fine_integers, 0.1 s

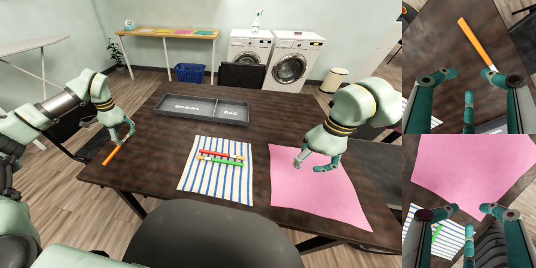R 449 -269 132, 0 0 -100, -100 0 0, 46, tips 0 -31 146, 27 16 146, -26 15 146. L 472 442 90, 0 0 -100, 15 99 0, 52, tips 0 34 147, 29 -17 147, -29 -17 147. Base. Camera 105 17 535, 70 14 -70, 20 -98 0
44938,-26900,13203,-22215,22191,-44,4561,0,-3089,14627,2664,1573,14637,-2637,1548,14623,47201,44177,8984,-2383,-31314,54,5156,0,3406,14696,2894,-1692,14699,-2936,-1663,14697,0,0,0

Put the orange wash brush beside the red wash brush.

44953,-26895,13190,-22220,22196,-43,4589,0,-3087,14616,2679,1580,14635,-2686,1563,14612,46770,48013,6893,-361,-31408,-78,5138,0,3415,14694,2899,-1708,14693,-2950,-1661,14691,1,-1,1
